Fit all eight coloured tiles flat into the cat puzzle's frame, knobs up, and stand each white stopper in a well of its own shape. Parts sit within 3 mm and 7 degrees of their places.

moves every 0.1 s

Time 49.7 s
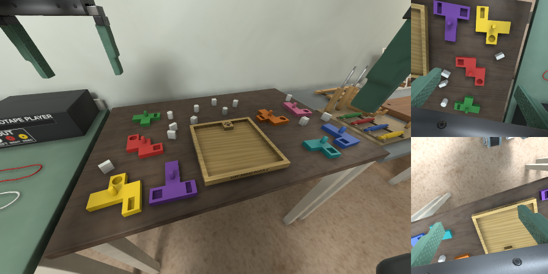C540 R556518288500600500402500483110e616481241 L444520319500600500401500484110e404495260 E490540

R500500500500500500460
R500500500500500500460 L495505496
R500500500500500500460 L488513489
R499500500500500500460 L479521482
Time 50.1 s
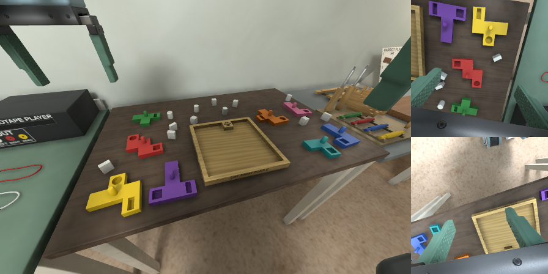C540 R556518288500600500401500483069e616481241 L440523316500600500401500484110e399496258 E490540

R499500500500500500460 L473527476
R500500500500500500472 L470530472
L468530469e461516470
L468529467e462523470
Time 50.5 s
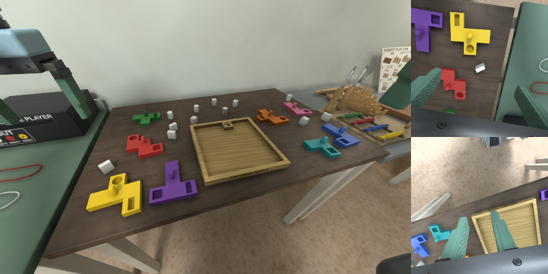C540 R556518288500600500401500483033e616481241 L426536303500600500401500484110e382503247 E490540

L468528464e463530470
L468527464
L469525462
L469523460e473532461
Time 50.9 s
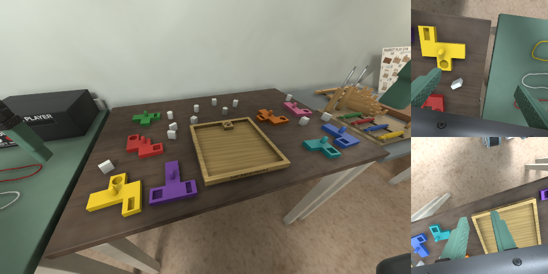C540 R556518288500600500401500483033e616481241 L412548287500600501401500484110e367516232 E490540

L469521459
L470520458
L471517456
L472514454
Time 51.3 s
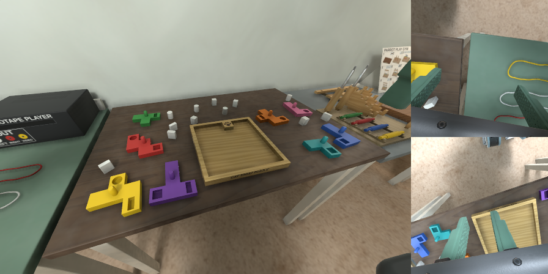C540 R556518288500600500401500483033e616481241 L399556268500600501401500484110e358529212 E490540

L473512453
L478509460
L485505472
Re500500501 L490502480e502508477
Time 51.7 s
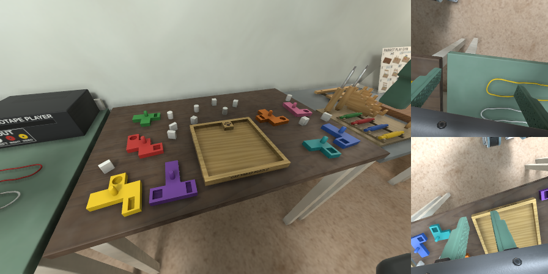C540 R556518288500600500401500483033e616481241 L390560252500600501401501484110e357540193 E490540

L491502481e505504476
L490503479e506503472
L487501472e509502465
L483500460e516501448
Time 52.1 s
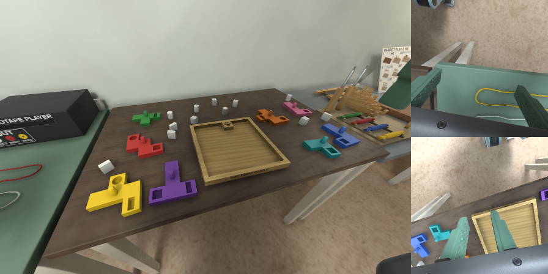C540 R556518288500600500401500483033e616481241 L385561241500600500401500484110e359542180 E490540

L481501450e526497435
L481503447e535494431
L483504450e542489435
L487507454e547484443
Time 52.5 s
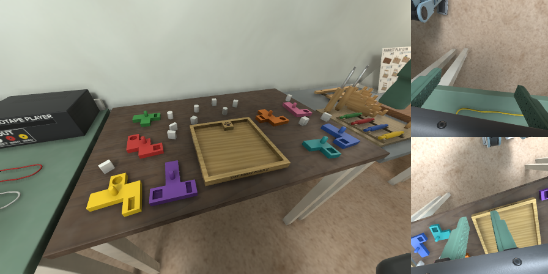C540 R556518288500600500401500483033e616481242 L377563219501600501401501484110e374539151 E490540

L490509464499501500500e542483457
L493512476e532485472
L496511488e519490485
L499505496
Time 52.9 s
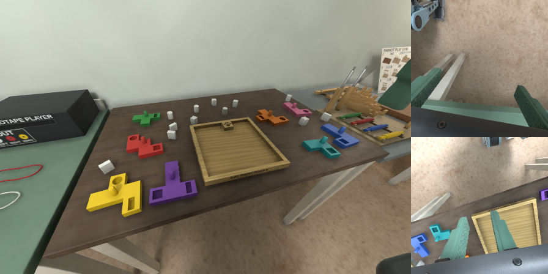C540 R556519288500600500401500483033e616481242 L375567210501600500401501485110e388533137 E490540

hold
hold
hold
R502499500500501500500
R504499500500502501500
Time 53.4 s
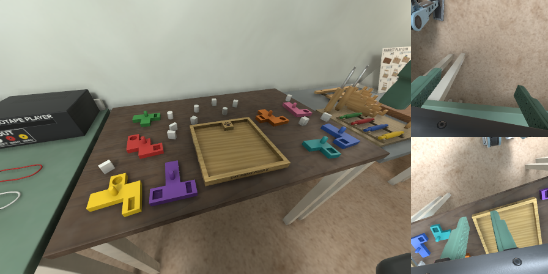C540 R556518288500600500401500483033e617481241 L375567210501600500401501485110e389533137 E490540

R507499500501503502500
R511499501501505502500e507505492
R513499501501507502500e508506490
R515499501501508504500e512508489
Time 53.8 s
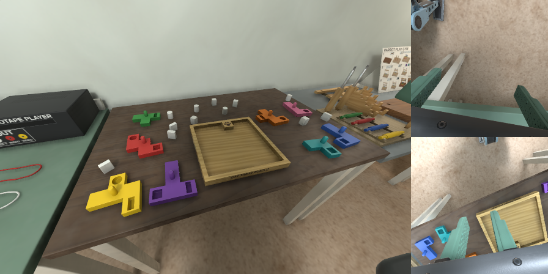C540 R562518288496600502400496492033e620483238 L375567210501600500401501485110e389533137 E490540

R518500501501508505500e515511488
R521501500501509505500e516514488
R522501500501511505500e517517488
R522502500501511506500e518519488
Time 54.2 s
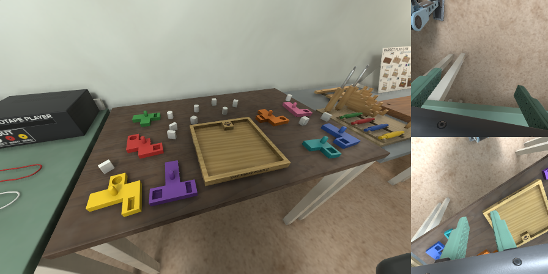C540 R571518288488599505401488507033e627489233 L375567210501600500401501485110e389533137 E490540

R523505500501511508500e519522488
R523507500500512509500e520525489
R522509500499511509500e519527491
R520511501498510509500e517529493
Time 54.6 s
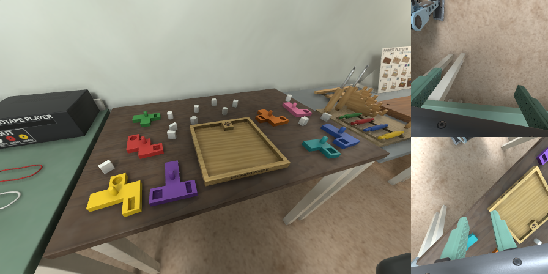C540 R581522288475597508406474524033e636501229 L375567210501600500401501484110e389533137 E490540

R518513501498510509500e517532496
R515515502497510510500e516534499
R511517503496508510500e514535503
R506519504496506510500e512537507
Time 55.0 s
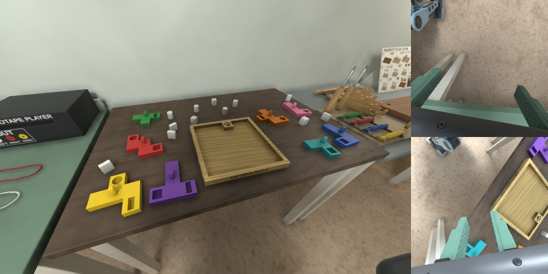C540 R587529289461592507416462538033e643516228 L375567210501600500401501485110e389533137 E490540

R501519506496505509500e509535512
R496519507495504508500e506533517
R492519508494502508500e504533520
R487518508494500507500e501531525
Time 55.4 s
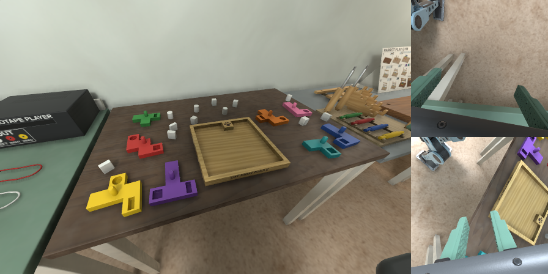C540 R585537292450586502424454545033e646531235 L375567210501600500401501484110e389533137 E490540

R481516508495499505500e497528528
R477514508495498504500e494525532
R474512508495497502500e491519534 Le500498501
R471509508495496500500e490512535
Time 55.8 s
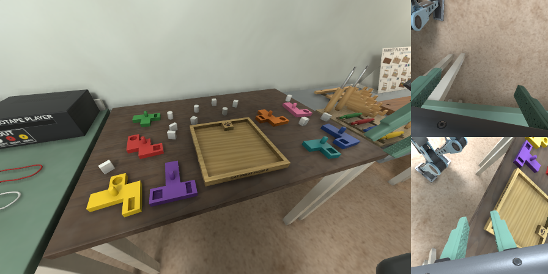C540 R575543296446584494424454546033e644542248 L375567210501600500401501485110e389533137 E490540

R466507507496495499500e485509540
R465505505497495497500e484504537
R467504502498495495500e482498535
R468503501499495494500e481494533
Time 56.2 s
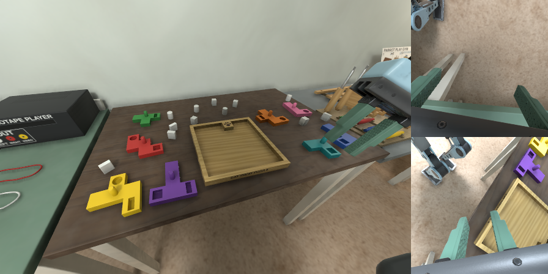C540 R559545298451586486418461542033e636543265 L375567210501600500401501484110e389533137 E490540

R469502500500496493500e479489531
R470501499501496492500e478485529
R472501497501496491500e478482526
R475501496502497490500e479481523
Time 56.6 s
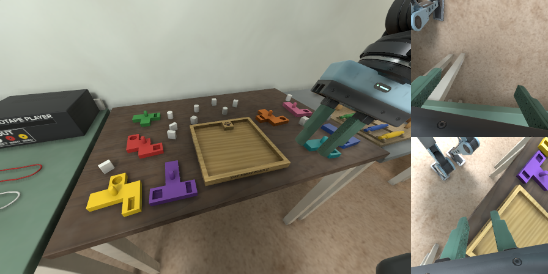C540 R546546297464592484411472537033e627538278 L375567210501600500401501484110e389533137 E490540

R478500497504498490500e479479518
R480500497504498490500e479478516
R483500496504499490500e480477513
R486501496504500490500e481477510
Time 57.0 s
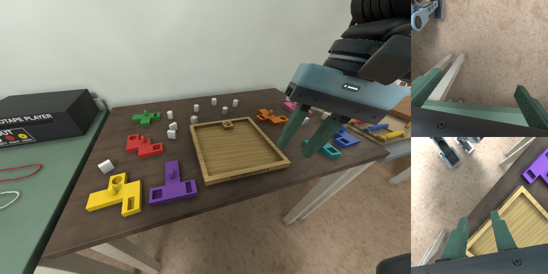C540 R538546295480597489407484533033e617528285 L375567210501600500401501485110e389533137 E490540

R488500497505500491500e483477507
R490501498505500492500e485480505
R492501499504500492500e486482504
R493501499504501493500e488484503
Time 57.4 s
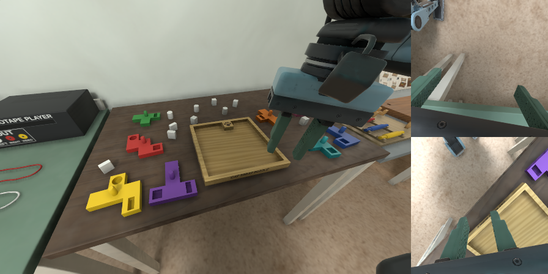C540 R534546294493600496406494533033e610518288 L375567210501600500401501485110e389533137 E490540

R494500499504501494500e490486502
R496500499503500495500e492489501
R498500500502500496500e494491500
R499500500502501498500
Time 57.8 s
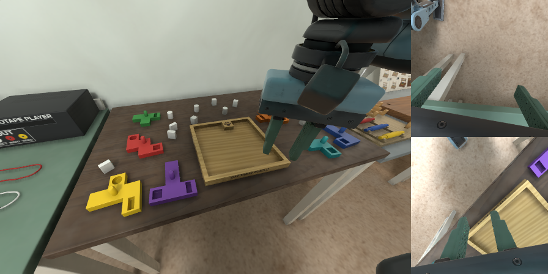C540 R532547294499600500406499533033e606513289 L375567210501600500401501485110e389533137 E490540

R499500500501501499500
hold
hold
hold
R494509501
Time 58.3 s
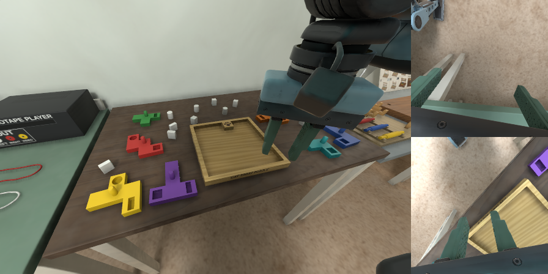C540 R532547294500600500406500534033e606513289 L375567210501600500401501485110e389533137 E490540

R487519503
R480528505
R475532507
R469533508
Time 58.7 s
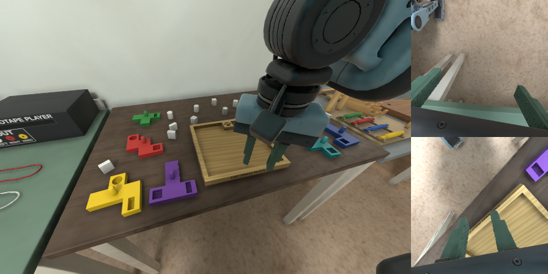C540 R524558296500600500406500534033e599516294 L375567210501600500401501484110e389533137 E490540

R465531509
R460525511e463505515
R456518512
R453510512
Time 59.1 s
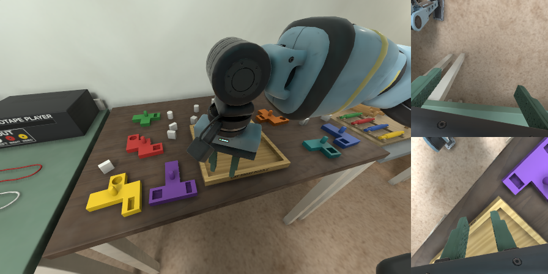C540 R506569301500600500406500534033e583519301 L375567210501600500401501484110e389533137 E490540

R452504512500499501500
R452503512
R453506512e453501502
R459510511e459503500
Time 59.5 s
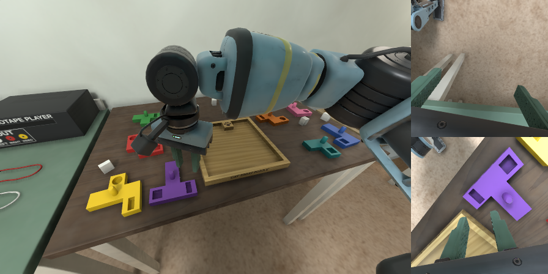C540 R485572306500600500406500533033e562521304 L375567210501600500401501484110e389533137 E490540

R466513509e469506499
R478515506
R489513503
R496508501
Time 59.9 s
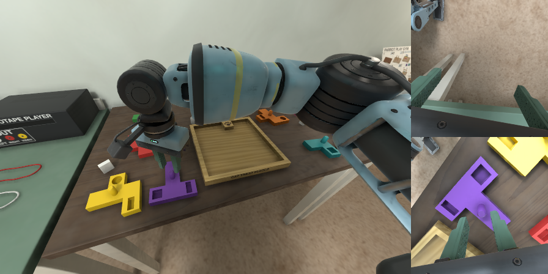C540 R475577309500600500406500533033e552523303 L375567210501600500401501485110e389533137 E490540

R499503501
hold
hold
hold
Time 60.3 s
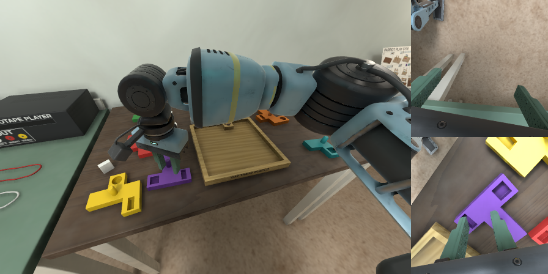C540 R475578309500600500406500533033e552524303 L375567210501600500401501485110e389533137 E490540

R496500510
R492499519
R491500520500499500500
R492500516
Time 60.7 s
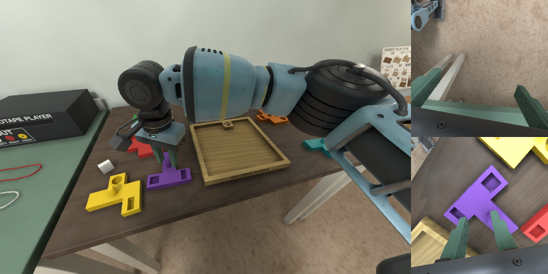C540 R472578315500600500405500532033e549525303 L375567210501600500401501484110e389533137 E490540

R496500509
R499500503
hold
hold
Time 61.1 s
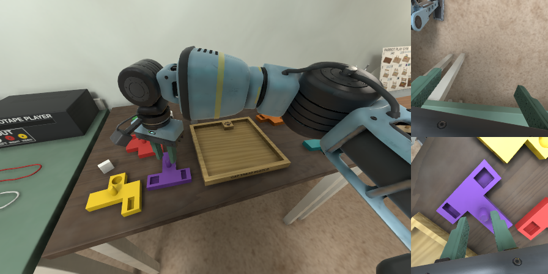C540 R471578318500600500405500532033e547525303 L375567210501600500401501484110e389533137 E490540

R498500504
R497500507500499500500
R498501505
hold
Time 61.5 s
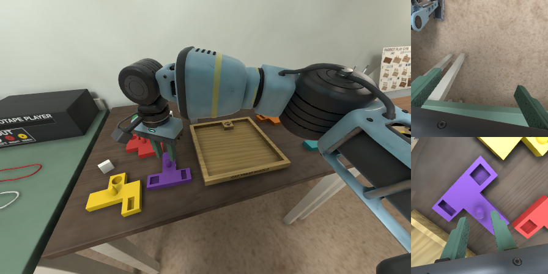C540 R471579320500600500405500531033e546526303 L375567210501600500401501485110e389533137 E490540

hold
hold
R499506500
R499513500
R500517500
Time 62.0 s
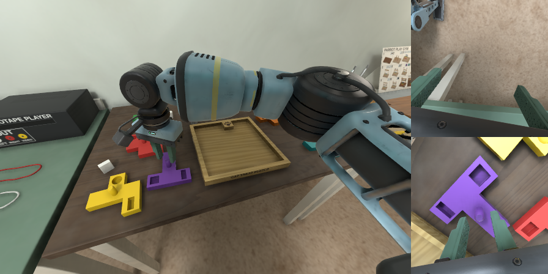C540 R470581320500600500405500531033e546527303 L375567210501600500401501484110e389533137 E490540

R500517500500500501500e501507502
R500514500e502503501
R500509500e500504501
R500505500e500504501
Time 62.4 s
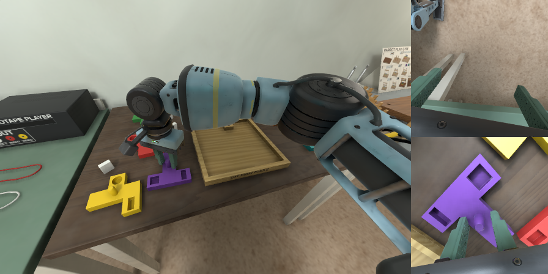C540 R470587320499600501405499531033e546530304 L375567210501600500401501484110e389533137 E490540

Re500500500
hold
R500499500500500500467
hold
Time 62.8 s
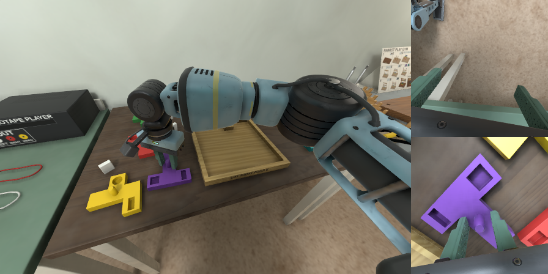C540 R470588320499600500405499531031e546530304 L375567210501600500401501484110e389533137 E490540

hold
hold
hold
hold
R501489501500499500500
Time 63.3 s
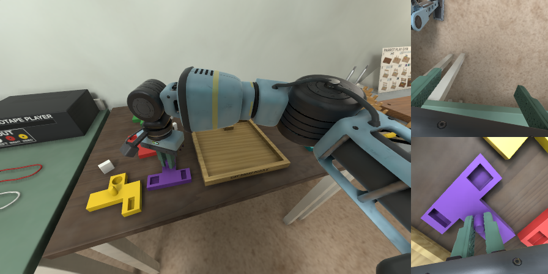C540 R470588320499600500405499531015e546530304 L375567210501600500401501485110e389533137 E490540

R503477502500497500500
R511471506500492500500
R520471511500485500500
R530476517500477500500
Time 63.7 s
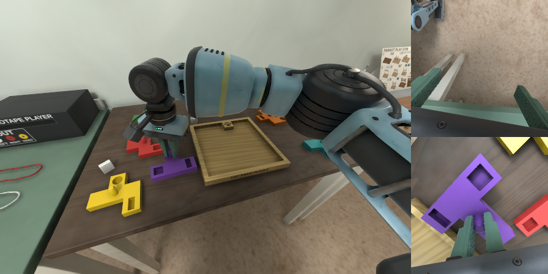C540 R475577322499600501402499519015e550526304 L375567210501600500401501485110e389533137 E490540

R537482522500471500500
R541489524500469500500e534498502
R541494524500468500500e533500501
R541497524500467499500e530502500
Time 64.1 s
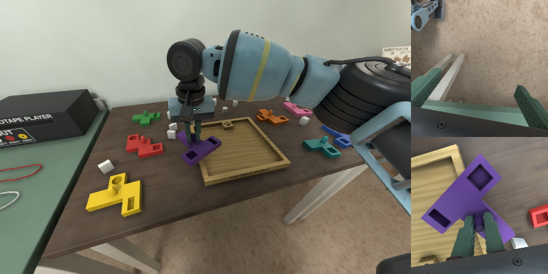C540 R492571332498600500404499473015e565525305 L375567210501600500401501485110e389533137 E490540

R541499524501467499500e528504500
R541500524501467500500e528505499
R541501524500467500500e527506498
R541503524500468500500e525506497
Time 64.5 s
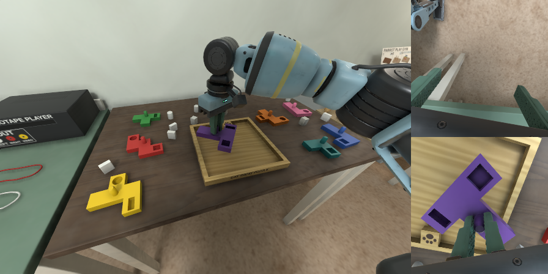C540 R511572343499600500429499430015e577527304 L375567210501600500401501484110e389533137 E490540

R539505523500468500500e523506496
R535508521501472499500
R528511517501477499500
R518513511500486500500
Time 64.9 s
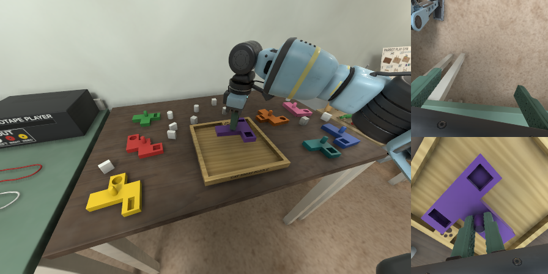C540 R526575352499600500464500407015e585530303 L375567210501600500401501485110e389533137 E490540

R508514505500493500500
R503509502
hold
hold
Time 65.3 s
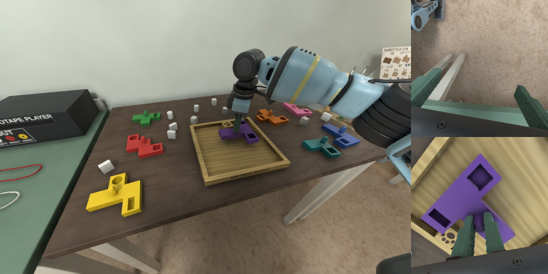C540 R529579353499600500470500405015e587533303 L375567210501600500401501484110e389533137 E490540

R500503499
R501506499500500499500
R502507499
R501506499
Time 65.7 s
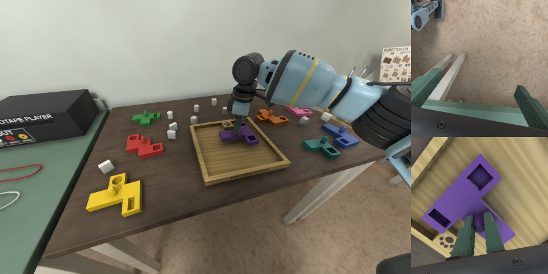C540 R529582353500600500470500405015e587534303 L375567210501600500401501485110e389533137 E490540

R500507500
R500509501
R500509500
R500507500
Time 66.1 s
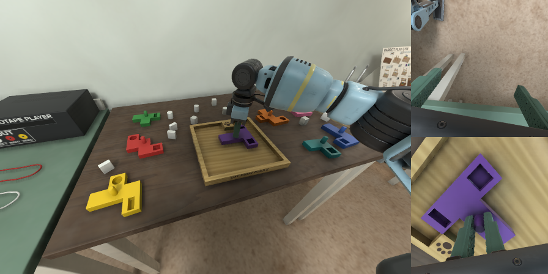C540 R529585353500600500470500405015e588536303 L375567210501600500401501485110e389533137 E490540

R500504500
hold
hold
R500501500500500500518
hold
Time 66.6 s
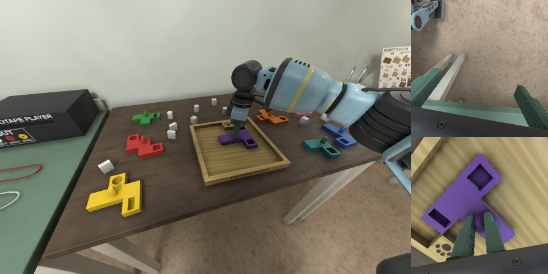C540 R529586353500600500470500405020e587536303 L375567210501600500401501485110e389533137 E490540

hold
hold
R500493500
R501482499e501487498
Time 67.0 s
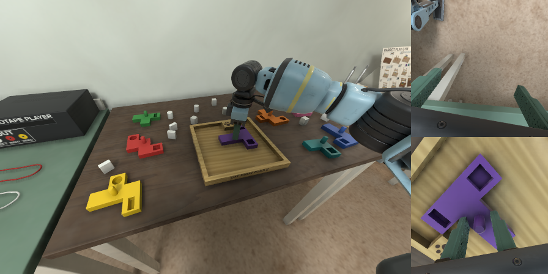C540 R529585353500600500470500405033e587536303 L375567210501600500401501485110e389533137 E490540

R506474495500501500500
R514472488500503500500
R524478480500505500500
R533486473500507500500
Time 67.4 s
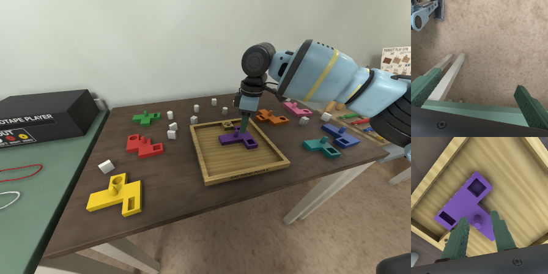C540 R535574348500600501466501406033e595530300 L375567210501600500401501485110e389533137 E490540

R539493468500508500500
R541497467500509500500
R541499466499509500500e543501471
R541500466499509500500
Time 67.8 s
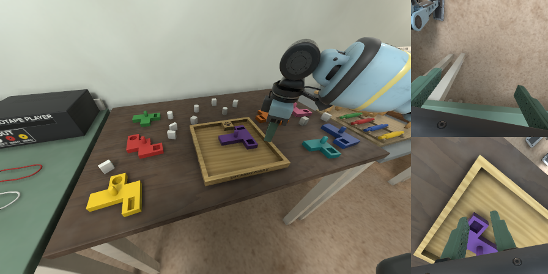C540 R552572334500600501454501411033e614531289 L375567210501600500401501485110e389533137 E490540

R541500465499509500500
R540500466499509500500
R541500466499509500500
R541500466500509500500
